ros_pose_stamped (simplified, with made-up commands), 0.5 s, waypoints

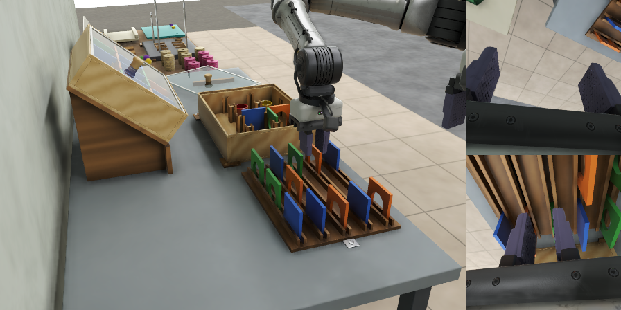R 425 -245 912, 0 -1 -100, 97 -26 0, 24. L 436 107 1082, 0 0 -100, 0 -100 0, 94. Base. Camera 1001 388 1330, -45 -76 -46, -85 52 -2
right_pose: {position: {x: 0.4251, y: -0.2448, z: 0.9121}, orientation: {x: 0.793, y: 0.609, z: -0.003, w: 0.002}}
right_gripper: {position: 0.0238}
left_pose: {position: {x: 0.4361, y: 0.1067, z: 1.0819}, orientation: {x: -1.000, y: 0.000, z: 0.000, w: 0.000}}
left_gripper: {position: 0.0940}
base: {forward: 0.0000, left: 0.0000, turn_left: 0.000}

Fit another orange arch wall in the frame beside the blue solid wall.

right_pose: {position: {x: 0.4690, y: -0.1194, z: 0.9002}, orientation: {x: 0.793, y: 0.609, z: -0.001, w: 0.000}}
left_pose: {position: {x: 0.4359, y: 0.1068, z: 1.0818}, orientation: {x: -1.000, y: 0.000, z: 0.000, w: 0.000}}
base: {forward: -0.0001, left: 0.0001, turn_left: 0.000}
